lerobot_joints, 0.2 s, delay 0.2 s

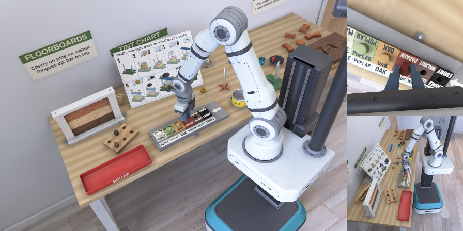R joints 74 20 132 0 27 -3, 165 -362 71, 0 0 -100, -94 -33 0, 22. Torso joints 523. Base. Camera 740 399 1119, -38 -57 -73, -76 64 -10
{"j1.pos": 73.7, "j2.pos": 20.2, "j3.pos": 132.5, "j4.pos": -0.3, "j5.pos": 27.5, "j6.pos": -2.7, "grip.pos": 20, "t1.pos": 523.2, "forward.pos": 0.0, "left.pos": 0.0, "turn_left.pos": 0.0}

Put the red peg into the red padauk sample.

{"j1.pos": 73.7, "j2.pos": 21.6, "j3.pos": 132.7, "j4.pos": -0.3, "j5.pos": 25.9, "j6.pos": -2.6, "grip.pos": 0, "t1.pos": 523.2, "forward.pos": -0.2, "left.pos": 0.0, "turn_left.pos": 0.0}
